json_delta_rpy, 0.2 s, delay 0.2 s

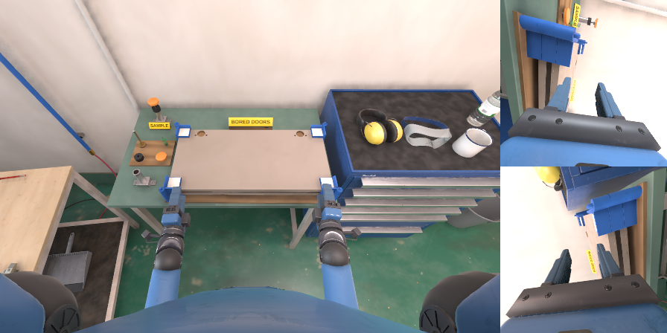R 457 -254 983, 97 -10 -20, -20 9 -98, 49. L 453 244 977, 99 5 -9, 9 3 100, 47. Base. Head 0 57. Camera 100 0 1703, 54 0 -84, 0 -100 0

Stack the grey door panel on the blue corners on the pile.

{"base": {"forward": -8.6, "left": -3.2, "turn_left": 1.9}}
